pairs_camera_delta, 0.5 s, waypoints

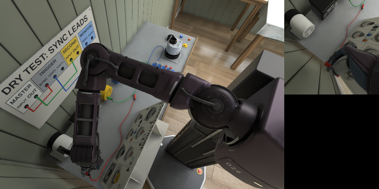R -216 296 589, -36 89 29, 27 -20 94, 7, tips 11 29 104, 19 49 105, 4 49 105, -9 36 47, -18 35 43. Base. Camera 1644, 5 -49 -87

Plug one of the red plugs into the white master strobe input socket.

position x=-11 y=+24 z=+121 rotation rx=-0.1 ry=+0.0 rz=+0.0 grip=-7 thumb thumb_x=+2 thumb_y=+20 thumb_z=-8 index index_x=-2 index_y=-11 index_z=-4 middle middle_x=+0 middle_y=-10 middle_z=-5 ring ring_x=+0 ring_y=+0 ring_z=+0 little little_x=+0 little_y=+0 little_z=+0 | base forward=+0 left=+0 turn_left=+0.0
